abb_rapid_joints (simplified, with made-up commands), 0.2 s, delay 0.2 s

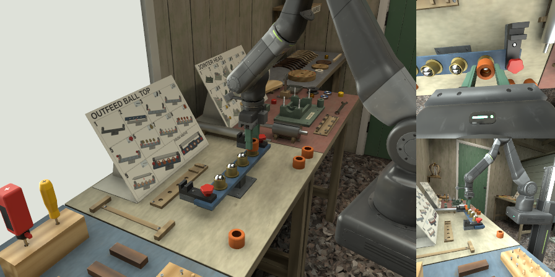R joints -4 44 92 0 43 -10, 540 -30 104, 0 0 -100, 24 -97 0, 40. Torso joints 502. Base. Camera -100 785 633, 65 -62 -44, -71 -70 -4
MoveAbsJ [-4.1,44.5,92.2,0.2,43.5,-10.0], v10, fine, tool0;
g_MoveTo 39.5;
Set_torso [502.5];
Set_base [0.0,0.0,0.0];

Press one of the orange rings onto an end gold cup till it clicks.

MoveAbsJ [-4.2,46.6,92.4,0.3,41.1,-9.9], v50, fine, tool0;
g_MoveTo 29.7;
